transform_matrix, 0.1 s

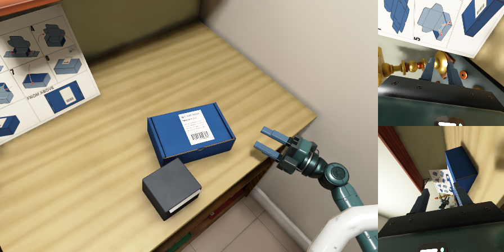R 570 -51 121, 45 89 -5, -6 -3 -100, 60. L 405 763 123, 46 70 -54, -32 -44 -84, 31. Base. Camera 101 190 758, 59 -4 -80, 11 -99 13
right matrix: 0.893 -0.055 0.446 0.570 -0.448 -0.027 0.893 -0.051 -0.037 -0.998 -0.049 0.121; gripper: 0.060
left matrix: 0.826 -0.318 0.465 0.405 -0.563 -0.443 0.698 0.763 -0.016 -0.838 -0.545 0.123; gripper: 0.031
base: 0.000 0.000 0.000

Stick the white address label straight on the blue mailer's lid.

right matrix: 0.893 -0.055 0.447 0.569 -0.449 -0.027 0.893 -0.051 -0.037 -0.998 -0.049 0.121
left matrix: 0.826 -0.318 0.465 0.388 -0.563 -0.443 0.698 0.736 -0.016 -0.838 -0.545 0.149; gripper: 0.060
